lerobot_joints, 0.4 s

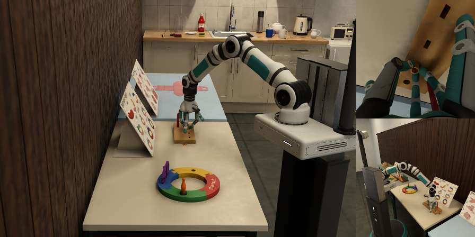R joints 75 58 73 0 48 -23, 228 -628 841, 0 0 -100, 62 -79 0, 13, tips 0 -15 146, 108 -35 133, 8 10 146, -9 13 146, -108 -35 134. Torso joints 711. Base. Camera 1153 1320 1661, -38 -86 -34, -92 40 2
{"j1.pos": 75.0, "j2.pos": 58.0, "j3.pos": 73.4, "j4.pos": 0.0, "j5.pos": 48.5, "j6.pos": -23.3, "grip.pos": 8, "thumb_x.pos": 0.0, "thumb_y.pos": -14.6, "thumb_z.pos": 145.8, "index_x.pos": 107.9, "index_y.pos": -35.0, "index_z.pos": 133.4, "middle_x.pos": 8.2, "middle_y.pos": 10.4, "middle_z.pos": 146.1, "ring_x.pos": -9.0, "ring_y.pos": 12.9, "ring_z.pos": 146.2, "little_x.pos": -107.8, "little_y.pos": -35.2, "little_z.pos": 133.8, "t1.pos": 711.0, "forward.pos": 0.0, "left.pos": 0.0, "turn_left.pos": 0.0}

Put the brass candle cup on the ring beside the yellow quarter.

{"j1.pos": 74.9, "j2.pos": 55.7, "j3.pos": 74.5, "j4.pos": 0.0, "j5.pos": 49.7, "j6.pos": -23.1, "grip.pos": 0, "thumb_x.pos": 0.0, "thumb_y.pos": 4.4, "thumb_z.pos": 133.1, "index_x.pos": 98.4, "index_y.pos": -31.9, "index_z.pos": 140.3, "middle_x.pos": -3.1, "middle_y.pos": -3.7, "middle_z.pos": 134.6, "ring_x.pos": 1.4, "ring_y.pos": -1.7, "ring_z.pos": 135.2, "little_x.pos": -100.2, "little_y.pos": -32.7, "little_z.pos": 139.8, "t1.pos": 711.1, "forward.pos": 0.0, "left.pos": 0.0, "turn_left.pos": 0.0}
